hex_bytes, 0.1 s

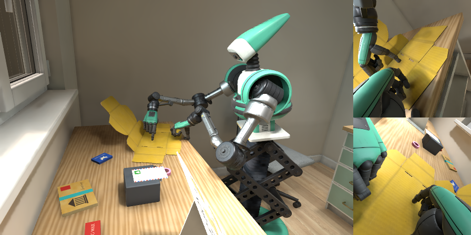R -110 479 1142, 0 100 -1, -4 -1 -100, 55, tips 15 -2 124, 15 92 126, 6 44 74, -10 40 66, -22 39 60. L 39 496 1143, -9 99 4, 92 10 -38, 28, tips 16 -17 107, 16 -77 107, 6 -44 74, -9 -41 66, -21 -39 59. Base. Camera 495, 1 31 95, 100 -5 0

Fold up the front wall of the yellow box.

80080080080080080062B8008008008008008008008008008008008008008008007FB7F57F9800800800B3B800800800800800800800800800800800800800800800800800800
